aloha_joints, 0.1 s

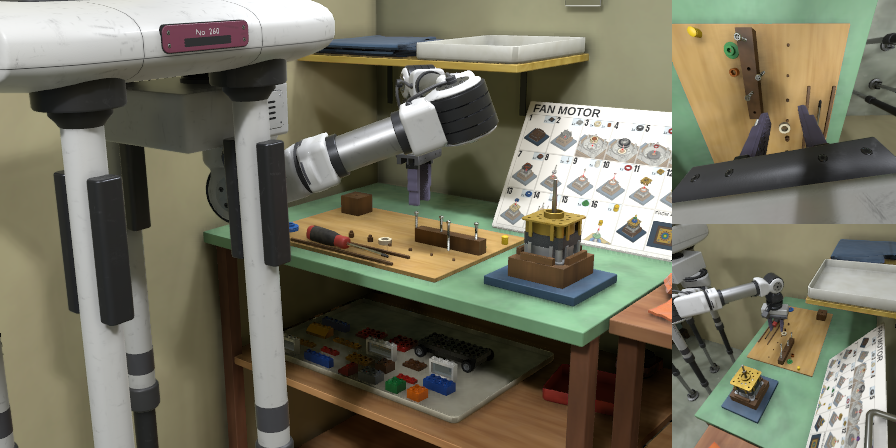R joints 66 109 -83 115 -70 89 -51, 667 -41 902, -1 -1 -100, -98 -18 1, 39. Torso joints 519. Base. Camera -696 -983 1309, 73 62 -27, 64 -77 -2
[1.143, 1.904, -1.440, 1.999, -1.214, 1.560, -0.882, 0.36, 0.519, 0.000, 0.000, 0.000]

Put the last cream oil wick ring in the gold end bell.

[1.029, 1.898, -1.492, 2.022, -1.237, 1.506, -0.736, 0.36, 0.519, 0.000, 0.000, 0.000]
